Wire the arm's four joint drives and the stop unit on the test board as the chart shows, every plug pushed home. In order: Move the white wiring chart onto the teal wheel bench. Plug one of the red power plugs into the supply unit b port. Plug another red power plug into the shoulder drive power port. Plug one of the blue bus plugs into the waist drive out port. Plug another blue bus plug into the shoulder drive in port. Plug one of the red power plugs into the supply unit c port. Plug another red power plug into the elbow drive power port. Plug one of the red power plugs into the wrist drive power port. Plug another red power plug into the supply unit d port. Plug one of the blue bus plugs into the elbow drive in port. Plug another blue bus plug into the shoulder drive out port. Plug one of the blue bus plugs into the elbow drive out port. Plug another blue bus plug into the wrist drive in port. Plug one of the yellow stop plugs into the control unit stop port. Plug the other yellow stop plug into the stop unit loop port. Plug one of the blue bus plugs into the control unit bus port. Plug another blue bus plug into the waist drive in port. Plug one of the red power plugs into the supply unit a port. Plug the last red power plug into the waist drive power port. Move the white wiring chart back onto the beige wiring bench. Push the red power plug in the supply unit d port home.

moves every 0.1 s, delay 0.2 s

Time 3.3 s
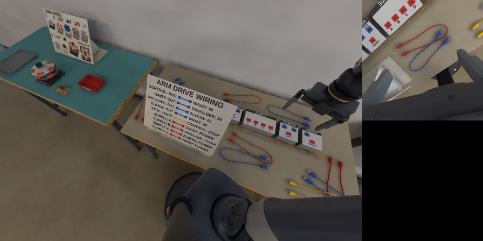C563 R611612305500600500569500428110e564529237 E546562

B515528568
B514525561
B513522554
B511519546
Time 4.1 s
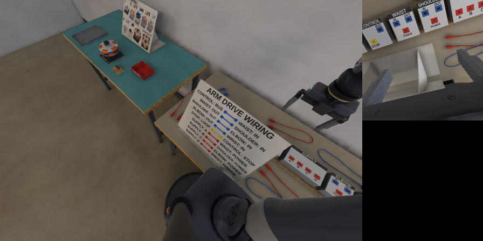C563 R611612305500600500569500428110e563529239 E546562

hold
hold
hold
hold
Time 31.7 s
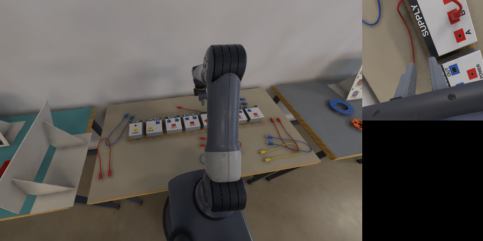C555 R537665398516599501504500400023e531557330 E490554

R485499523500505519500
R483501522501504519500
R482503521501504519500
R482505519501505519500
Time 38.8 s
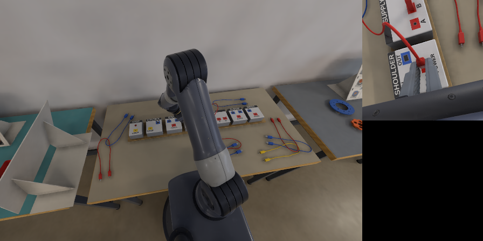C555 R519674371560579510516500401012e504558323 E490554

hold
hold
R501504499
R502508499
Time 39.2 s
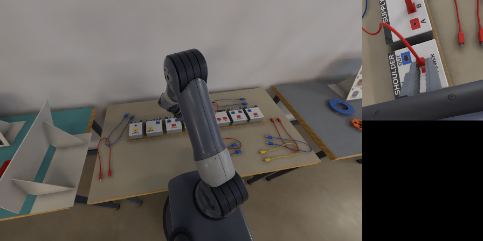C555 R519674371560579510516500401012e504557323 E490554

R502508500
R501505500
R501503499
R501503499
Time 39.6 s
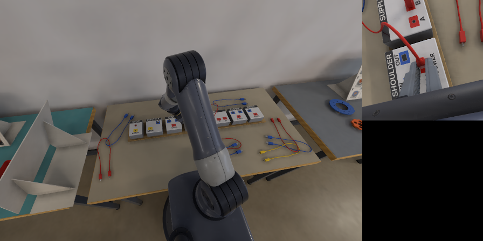C555 R519677372560579510516500401012e504559325 E490554

R501505499
R500505499
R500504499
hold
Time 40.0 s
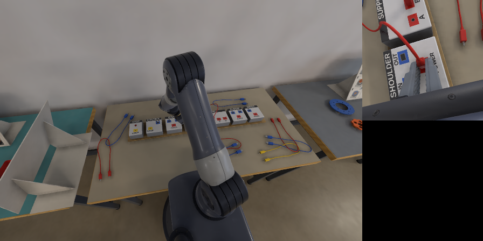C555 R520679372561579510516500401012e503560326 E490554

hold
R501505499
R501507499
R500509499
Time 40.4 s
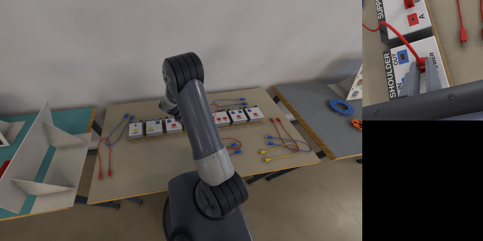C555 R519679372561579510516500401012e503561326 E490554

R500509499
R501508499
hold
R501505499
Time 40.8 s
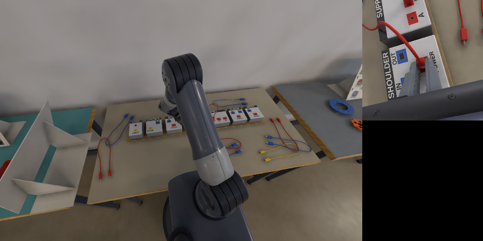C554 R519680372562578510516500401012e502562327 E490554

R501502499
R501500499
R500498499
R500497499
hold
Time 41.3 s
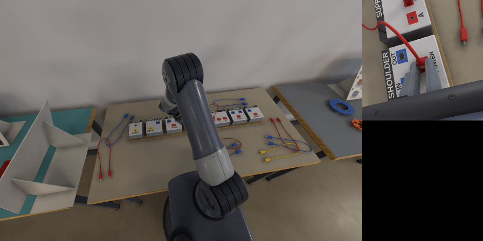C555 R520680371561579510516500401012e503561326 E490554

hold
R500497499500500500514
R500497499500500500511
hold
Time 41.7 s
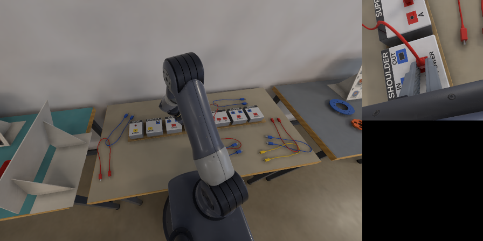C555 R520680371560579510516500401012e503561326 E490554

R501500500
R499496499
R494487498
R489475497
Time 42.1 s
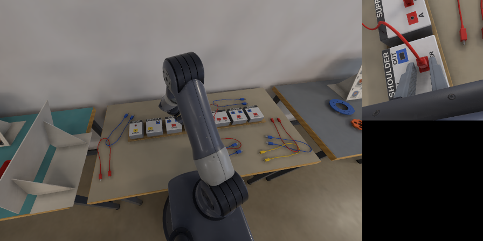C555 R519679372560579510516500401023e503561326 E490554

R485465497
R486464497
R491471497
R496482498
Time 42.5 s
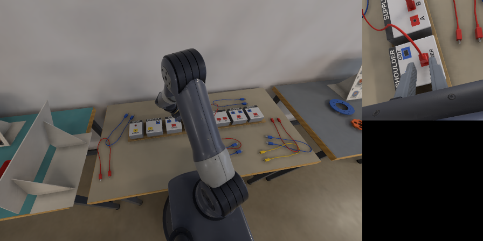C555 R515670371560579510516500401023e503555320 E490554

R499491499
hold
hold
hold
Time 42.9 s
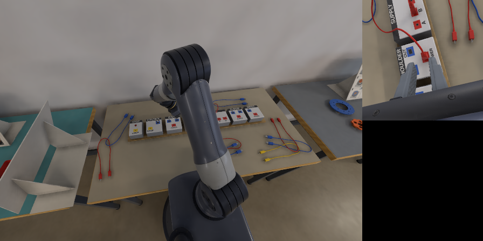C555 R512661370560579510516500401023e504551316 E490554

hold
hold
R502500500
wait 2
R501500499
hold
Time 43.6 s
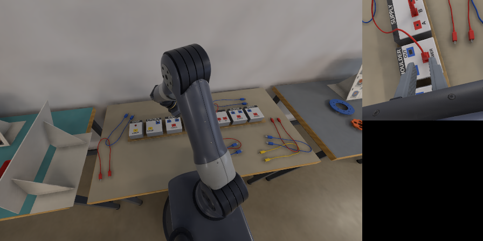C555 R512661370560579510516500401023e504551316 E490554

B500499500
B500492500
B500479499
B500465498
B500453498
B500445498
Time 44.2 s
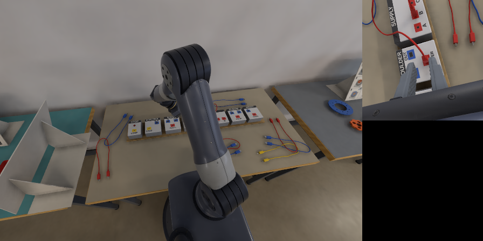C554 R513661370561579510516500401023e506551316 E490554

B501443497
B501444497
B500450497
B500459498
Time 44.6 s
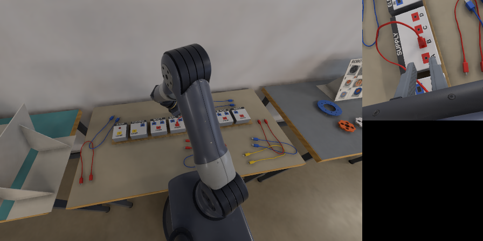C554 R512661370560579510516500401023e504551316 E490554

B500473499
B500487500
hold
hold
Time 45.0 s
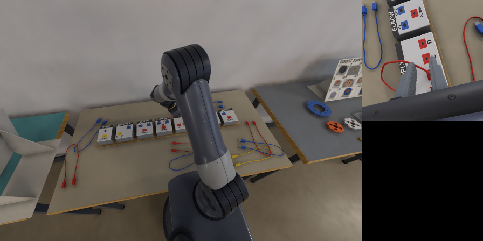C555 R512661370560579510516500401023e503551316 E490554

hold
hold
R501499497500496502500
R501498495499492504500
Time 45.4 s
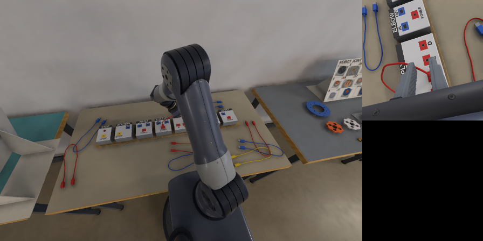C555 R512661370560579510516500401023e504551316 E490554

R502497492498488506500
R503497490498485508500
R503497489497484509500
R502498489496483508500
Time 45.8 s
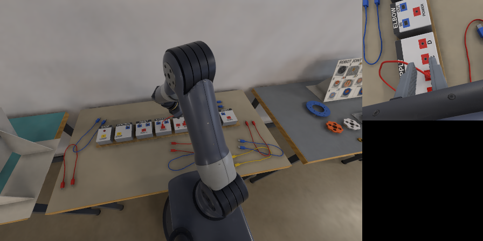C555 R512661368555582515526500404023e507548312 E490554

R502498489496483508500
R502498489496484508500
R503498489495483508500
R503499489494484507500
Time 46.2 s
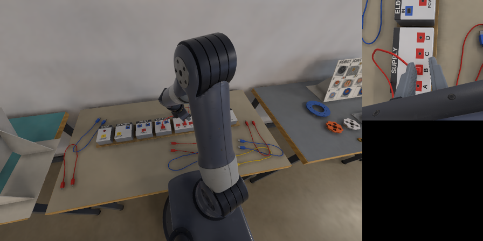C555 R513660364539589522550500413023e513541304 E490554

R502499489494484507500
R501499489494483507500
R502499489493483506500
R502499489492483505500
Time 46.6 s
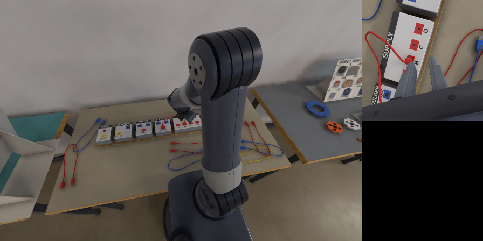C555 R513659359523595523570500429023e520537298 E490554

R502499489492483505500
R502500489492483505500
R502500489492483504500
R502500489492483503500
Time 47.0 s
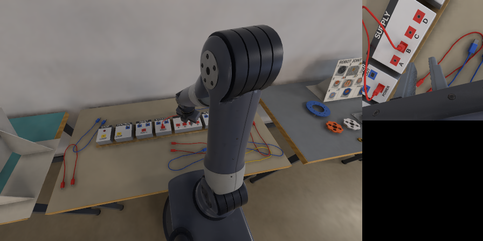C554 R514659355510598517586500449023e524535295 E490554

R503500489492483503500
R503501488491483503500
R502501489491483502500
R502501489491483501500
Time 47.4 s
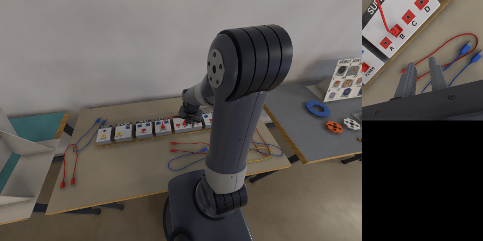C554 R515659350502600506596500473023e526535295 E490554

R502501489491483500500
R503502489491484500500
R503502489491483500500
R503502489491483499500
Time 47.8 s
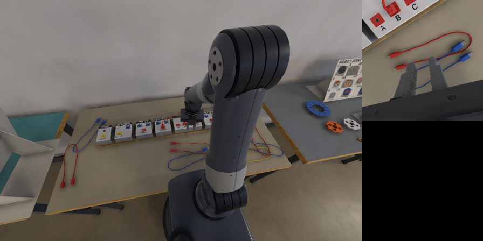C554 R515660345500600493600500498023e527536298 E490554

R502503489491483498500
R502503489491483498500
R502503490492484497500
R503504490492484496500
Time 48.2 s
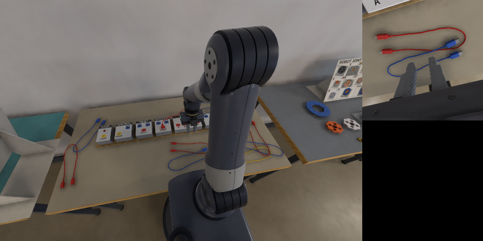C555 R516661340505598480597500524023e525537301 E490554

R503504490492483496500
R503505490492483496500
R503505490493484496500
R502506491493484495500
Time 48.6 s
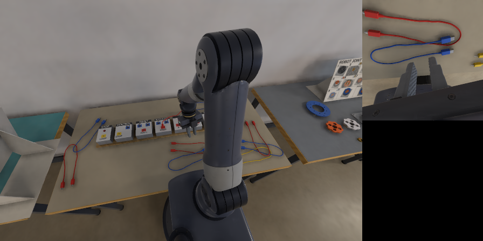C555 R517663336516594470588500547023e522540305 E490554

R502506491493483494500
R502507492494483494500
R503507493494483494500
R503507493494483493500
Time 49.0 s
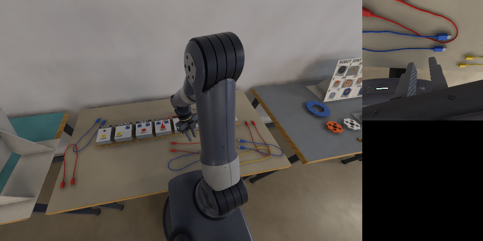C555 R518666332531589466573500568023e516543309 E490554

R502508493495483493500
R502508493496483492500
R503508494496484492500
R503508495496484492500
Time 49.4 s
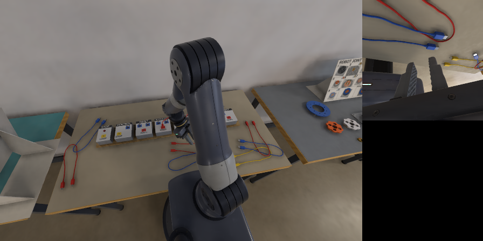C555 R519669329549582469553500585023e509547312 E490554

R503509495497483492500
R503509495498483492500
R503509496498483492500
R503509497499483491500
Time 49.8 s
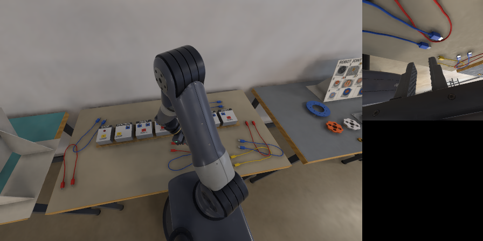C555 R520673327565573479530500595023e499552313 E490554

R504509497500483491500
R504509497500484492500
R504509498500484492500
R505509499501483491500
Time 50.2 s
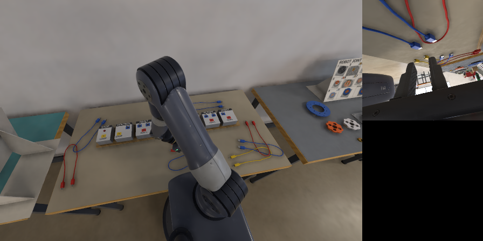C555 R521677326578563497505500600023e489558313 E490554

R505509499502483491500
R506509499502484492500
R507510500502487494500
R509510501501491496500
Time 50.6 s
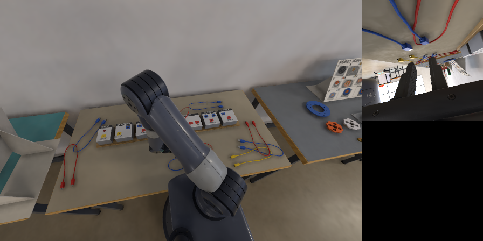C554 R523681325584552518480500598023e477566311 E490554

R510509502500495498500
R510508502
R507504502
hold
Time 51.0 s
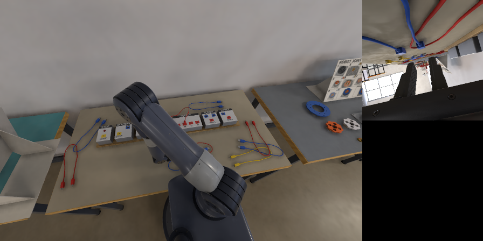C554 R526686326583546531465500594023e471575311 E490554

hold
R501500499
R503501500500500500508
R513503504500500501500
R524506508499500503500
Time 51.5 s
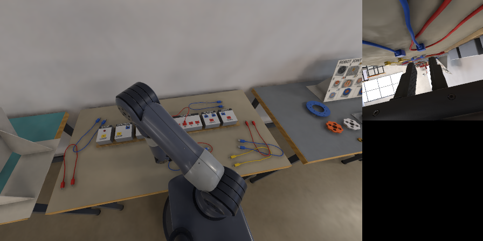C554 R527687326583546531465500594023e471576313 E490554

R526510508499499504500
R522512507499499503500
R515511505500500502500
R510510503
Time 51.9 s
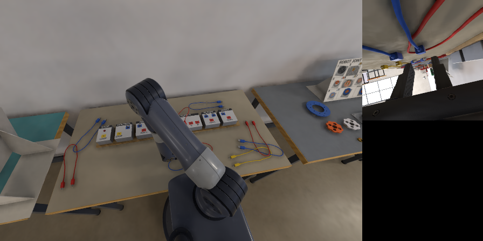C555 R535690329582549530465500594031e476578321 E490554

R505507501
R502504500
hold
hold
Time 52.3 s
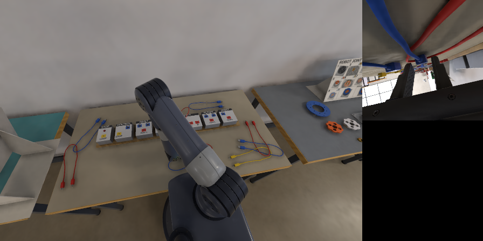C555 R540694330581550530465499594031e479582326 E490554

R501500500
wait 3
R501500500500500500469
hold
hold
